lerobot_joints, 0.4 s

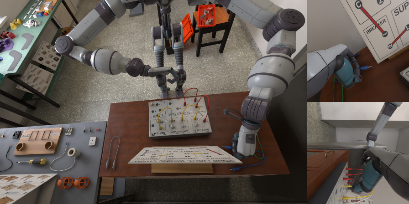R joints 86 61 -86 132 52 -7 -47, 565 1 127, 73 49 -48, -42 87 25, 28, tips 24 25 133, 24 92 135, 9 54 93. L joints 95 45 -80 81 55 -50 39, 901 260 19, 2 -4 -100, -99 10 -3, 0, tips 24 -46 133, 28 -64 136, 8 -54 87. Torso joints 463. Base. Camera 1030 -27 799, -49 -12 -86, 3 99 -16
{"right_j1.pos": 85.8, "right_j2.pos": 60.9, "right_j3.pos": -86.1, "right_j4.pos": 131.8, "right_j5.pos": 52.2, "right_j6.pos": -7.3, "right_j7.pos": -46.7, "right_grip.pos": 24, "right_thumb_x.pos": 24.0, "right_thumb_y.pos": 24.6, "right_thumb_z.pos": 133.1, "right_index_x.pos": 24.5, "right_index_y.pos": 91.9, "right_index_z.pos": 135.1, "right_middle_x.pos": 8.8, "right_middle_y.pos": 54.5, "right_middle_z.pos": 92.5, "left_j1.pos": 94.8, "left_j2.pos": 45.5, "left_j3.pos": -80.4, "left_j4.pos": 81.3, "left_j5.pos": 55.4, "left_j6.pos": -49.8, "left_j7.pos": 39.4, "left_grip.pos": 0, "left_thumb_x.pos": 24.2, "left_thumb_y.pos": -45.7, "left_thumb_z.pos": 133.3, "left_index_x.pos": 28.2, "left_index_y.pos": -64.2, "left_index_z.pos": 135.6, "left_middle_x.pos": 8.5, "left_middle_y.pos": -54.5, "left_middle_z.pos": 87.5, "t1.pos": 462.7, "forward.pos": 0.0, "left.pos": 0.0, "turn_left.pos": 0.0}

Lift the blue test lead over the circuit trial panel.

{"right_j1.pos": 85.8, "right_j2.pos": 60.9, "right_j3.pos": -86.0, "right_j4.pos": 131.8, "right_j5.pos": 52.2, "right_j6.pos": -7.4, "right_j7.pos": -46.6, "right_grip.pos": 24, "right_thumb_x.pos": 24.6, "right_thumb_y.pos": 24.6, "right_thumb_z.pos": 133.6, "right_index_x.pos": 24.3, "right_index_y.pos": 92.0, "right_index_z.pos": 135.0, "right_middle_x.pos": 8.8, "right_middle_y.pos": 54.5, "right_middle_z.pos": 92.6, "left_j1.pos": 95.9, "left_j2.pos": 45.9, "left_j3.pos": -82.6, "left_j4.pos": 80.7, "left_j5.pos": 64.3, "left_j6.pos": -46.6, "left_j7.pos": 22.0, "left_grip.pos": 0, "left_thumb_x.pos": 24.3, "left_thumb_y.pos": -48.9, "left_thumb_z.pos": 132.0, "left_index_x.pos": 28.1, "left_index_y.pos": -60.3, "left_index_z.pos": 133.5, "left_middle_x.pos": 8.5, "left_middle_y.pos": -54.5, "left_middle_z.pos": 87.8, "t1.pos": 462.6, "forward.pos": 0.0, "left.pos": 0.0, "turn_left.pos": 0.0}
